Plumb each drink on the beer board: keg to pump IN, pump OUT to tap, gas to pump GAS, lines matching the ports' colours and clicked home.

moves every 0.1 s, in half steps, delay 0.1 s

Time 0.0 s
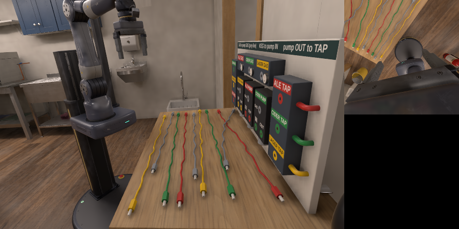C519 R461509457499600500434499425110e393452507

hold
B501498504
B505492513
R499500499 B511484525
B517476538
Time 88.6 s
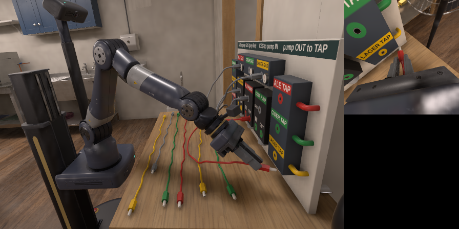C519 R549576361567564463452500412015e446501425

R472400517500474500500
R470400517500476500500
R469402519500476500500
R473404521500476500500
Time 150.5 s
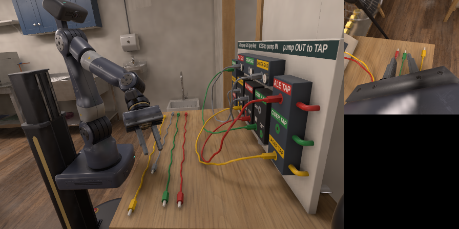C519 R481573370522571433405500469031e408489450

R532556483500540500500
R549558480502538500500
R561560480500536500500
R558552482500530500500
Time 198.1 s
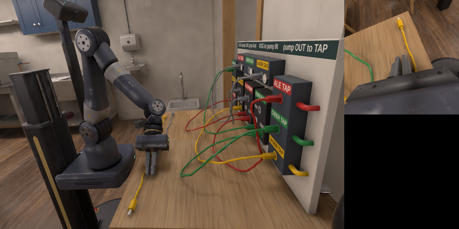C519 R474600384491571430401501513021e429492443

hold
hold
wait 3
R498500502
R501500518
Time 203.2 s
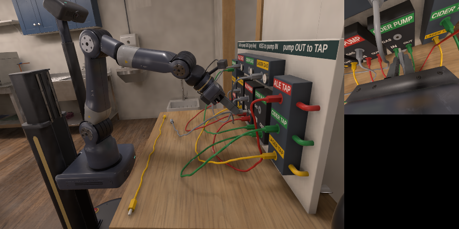C519 R551559404570571493490500401017e435493439

R498498500
hold
hold
hold
R511494494
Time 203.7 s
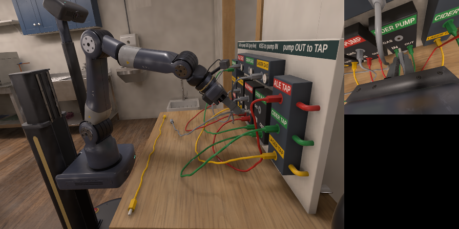C519 R551559404570571494491500400017e435493439

R524492488
R529494489
R527496493
R526496498500500498500
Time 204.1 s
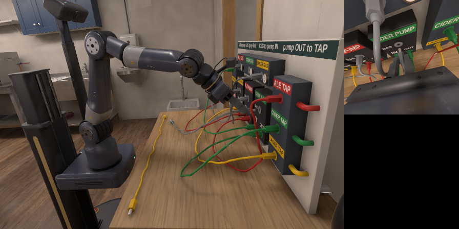C519 R558558402571571493491500400017e439495437

R526500498
R528498497
R530498495
R530496495
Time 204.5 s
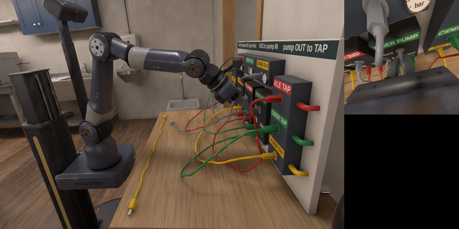C519 R562558402571570493491499400017e443497436

R532496495
R528496495
hold
hold
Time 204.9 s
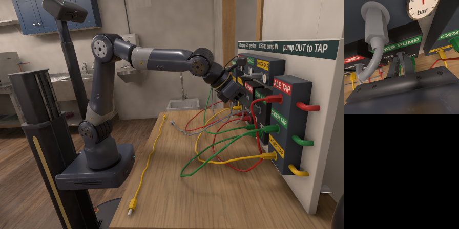C519 R563558402570572494491500400017e446498435

hold
R516496497
R508498499
R500498498
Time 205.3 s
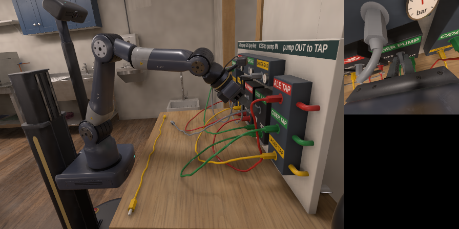C519 R563558402570571494491500400017e445498436

R494498499
hold
hold
hold
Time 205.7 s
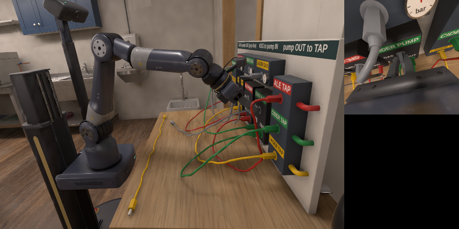C519 R563558402571570494491500400017e444497436

R494498499500502502510
R494498499500502502509
hold
R498498500498500500500
R496496503
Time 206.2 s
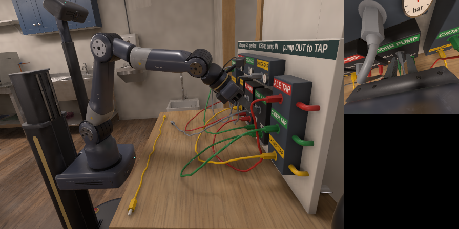C519 R562558401571571494490501400026e444497436

R480490503
R460480505498498500505
R442458508498488500500
R431440510500476500500
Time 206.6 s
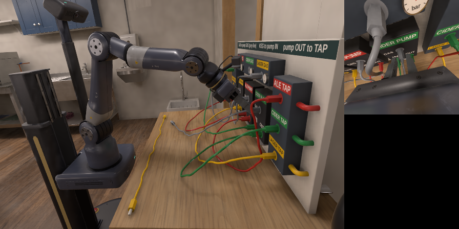C519 R555553403571570496495500400031e437494438

R426428508500468500500
R426424508500466500500
R427422510500464502500
R427424512500462502500
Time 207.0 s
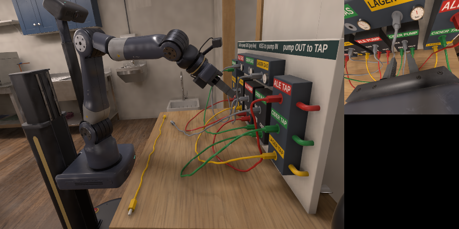C519 R541539404570570511516500401031e425491440

R430434518500462500500
R435450523500462500500
R441470532500462500500
R445488544500462502500
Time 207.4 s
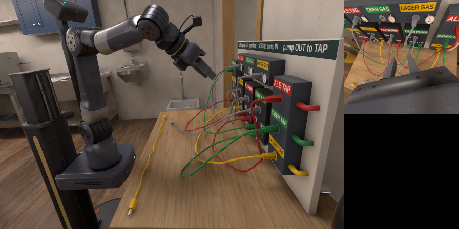C519 R526526409564571530543500410031e420490441

R452510555500462502500
R460526562500462500500
R465544569500464500500
R468558576500464502500
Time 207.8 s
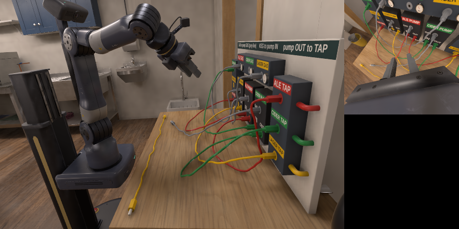C519 R515531423551571549569500428031e416489444

R471564580500462502500
R471564580500462500500
R471566580500464500500
R471566580500464500500
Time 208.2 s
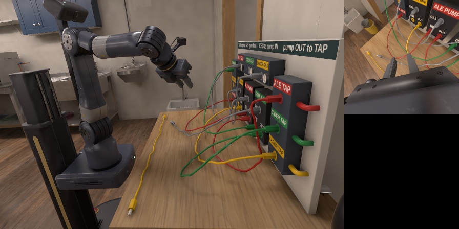C519 R510544439537571560585500447031e415489446

R471564580500464500500
R471564580500464502500
R471564578500464502500
R471566580500462500500
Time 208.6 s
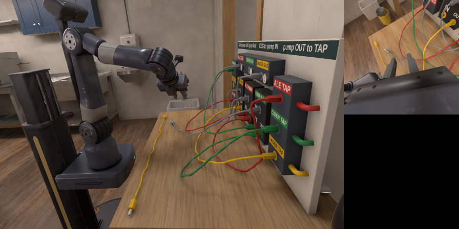C519 R503558457519571568596501472031e418489446

R470564576500464500500
R470564576500466500500
R472564576500464500500
R474564573500464500500
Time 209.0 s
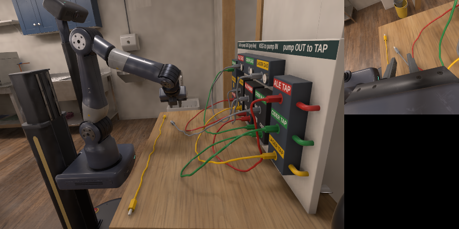C519 R497573475500571570600500499031e425490447

R480572564500464500500
R490574548500468500500
R499560529500476500500
R502542514500484500500
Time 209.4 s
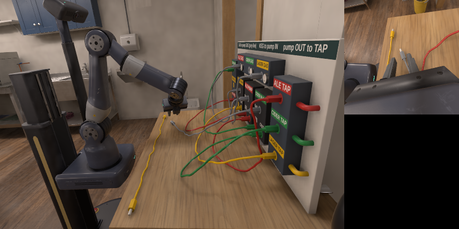C519 R494590488480571568596501527031e439494450

R501522504502492500500
hold
R500498500500500500500
R500498500
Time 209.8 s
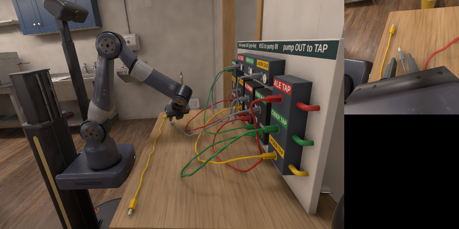C519 R494593489478571567595501531031e443496450

R498502500
R493514507500496498500
R489528518500494498500
R489534520
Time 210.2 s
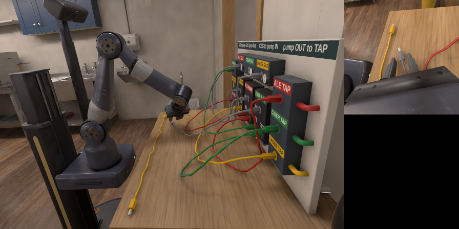C519 R493596491477571566594500533031e445496451

R491532516500498500500
R493518509
hold
hold
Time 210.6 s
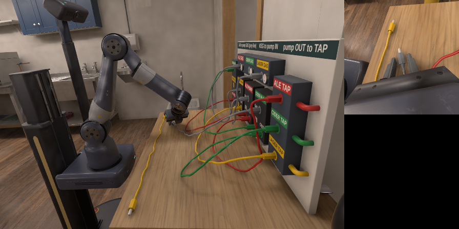C519 R492601493476571566594500534031e447498452

R500498498500500500469
hold
hold
hold
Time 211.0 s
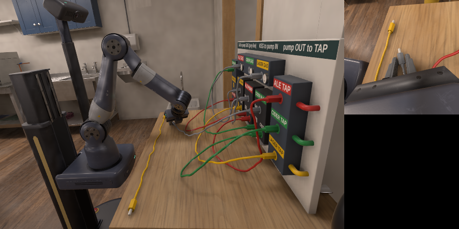C519 R492601493476571566594500534016e447498452

hold
hold
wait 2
R498478498500502500500
R498454500500504500500
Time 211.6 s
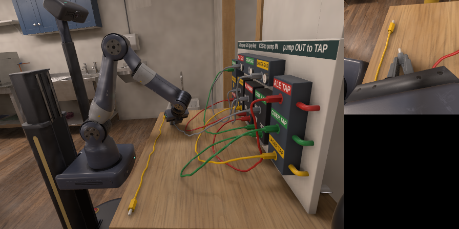C519 R492599493476571566594500533015e446497452

R500432500500514500500
R500416498502526500500
R501408496502532500500
R505410491500536500500
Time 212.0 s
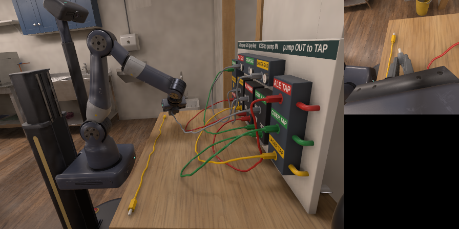C519 R492582493488571569599500517015e430491451

R511416484500536500500
R518418475502536500500
R526420463502536500500
R531424456500536500500
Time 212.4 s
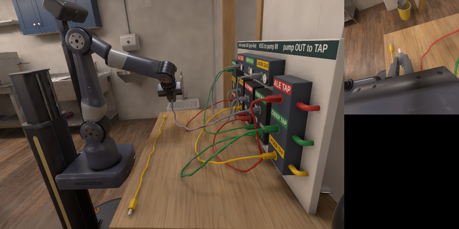C519 R497562486510571570599500486015e413489450

R531428456500536502500
R533426454500538500500
R533426454500536500500
R533426454500536500500
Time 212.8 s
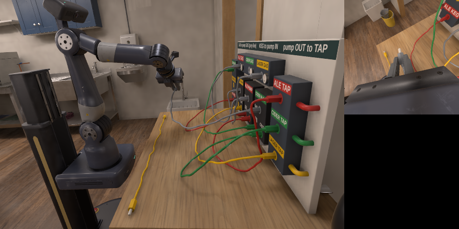C519 R503547478527571565592500462015e405489450

R533426454500538500500
R532426452500538500500
R532426452500536500500
R532428452500536500500
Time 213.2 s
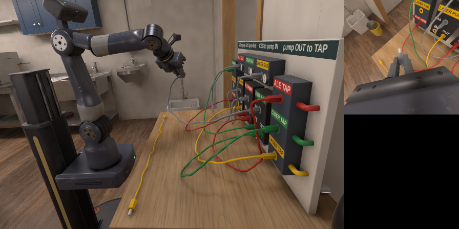C519 R511531467544571555578500438015e402489451

R535432454500538498500
R535440456500538498500
R541452456502536500500
R548468457502536500500
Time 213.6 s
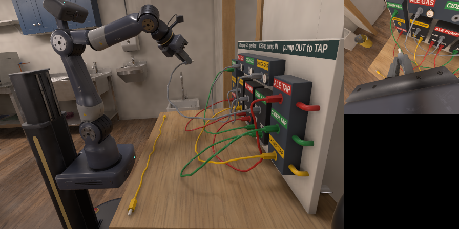C519 R519518457558571541558500418015e403489451

R552484459500538500500
R554498462500538500500
R561516465500536500500
R565528465500536500500
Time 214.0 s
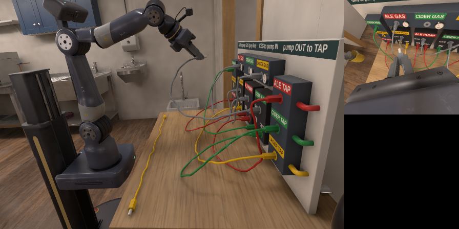C519 R531517449567571523532501405015e410489450

R571538464500538500500
R569544466500536498500
R570546468500536498500
R564542471500534500500
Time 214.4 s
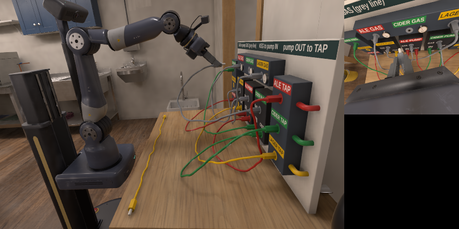C519 R547527442571570504505501400015e421490449

R551534475498526500500
R532520484500516500500
R515508491500510500500
hold
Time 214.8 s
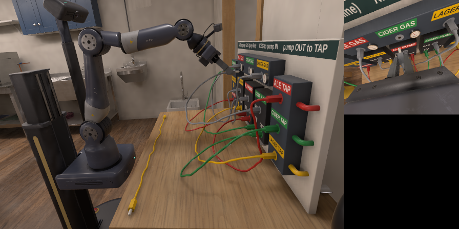C519 R555532438570571494491500400015e429491448

hold
hold
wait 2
R511494492
R524490488500498500500
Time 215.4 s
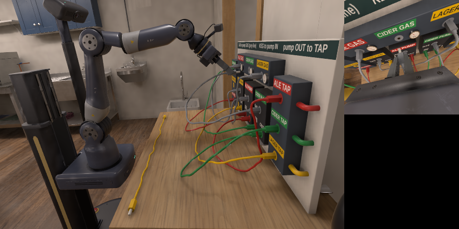C519 R555532438570571493490500400015e430492448

R529494489
R527496493
R526498496
R526498496
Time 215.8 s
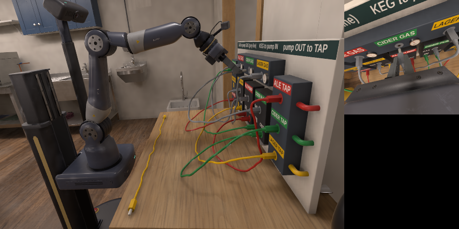C519 R562531436570571494491500400015e437493447

R526498496
R528498497
R530498499
R534498498
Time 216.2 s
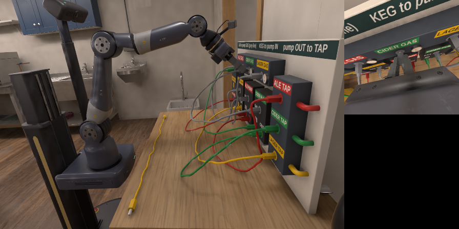C519 R566531435569572494491500400015e442496447

R532498499
hold
hold
R518498499
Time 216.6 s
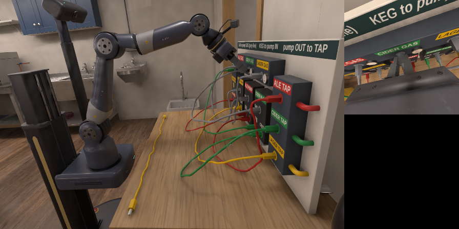C519 R567531435568573494491500400015e443496447

R510498498
R502498500
R494498499
hold
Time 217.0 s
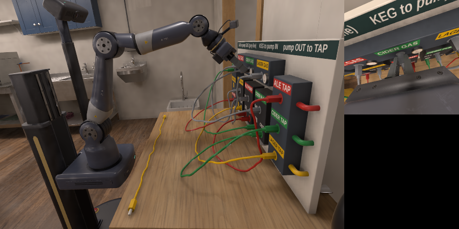C519 R567531435570571494491500400015e441495447

R494498499
hold
hold
R498498498 B500500500
hold
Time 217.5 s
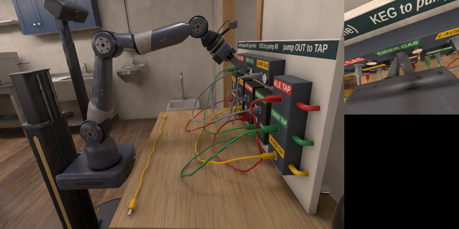C519 R567531435570571494491500400015e441495447

hold
hold
R498498498500500500511
hold
hold
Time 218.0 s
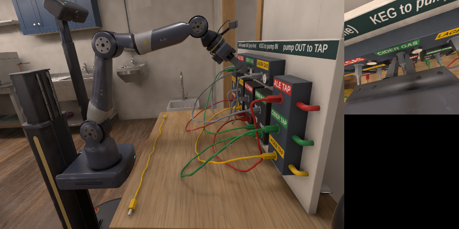C519 R567531435570571494491500400026e441495447

hold
R490496502
R472490503
R448484505500496498505
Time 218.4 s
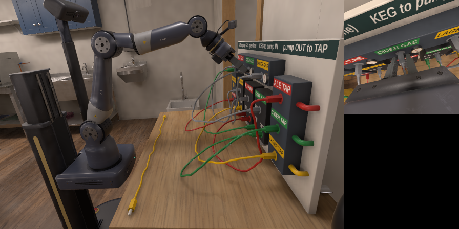C519 R564530436570571494491500400026e438494447

R424484507500486498500
R407488512500476500500
R402498519500470500500
R404510530500466500500
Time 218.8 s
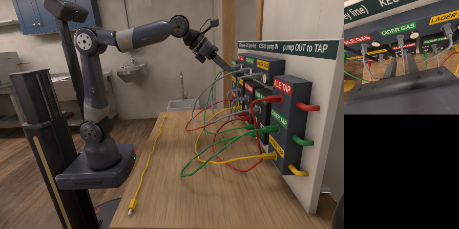C519 R543529439571570507510500401031e420490448

R414526545500464502500
R426540557500464502500
R438550565500466500500
R443552569500466500500
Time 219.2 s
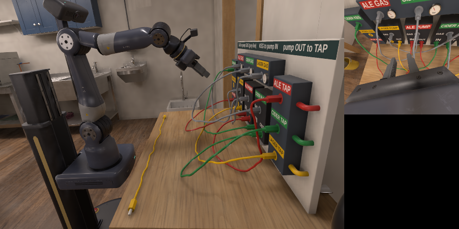C519 R529536450567570523533500406031e406489451

R443552569500466502500
R441554569500466502500
R439554571500466500500
R441552569500466500500
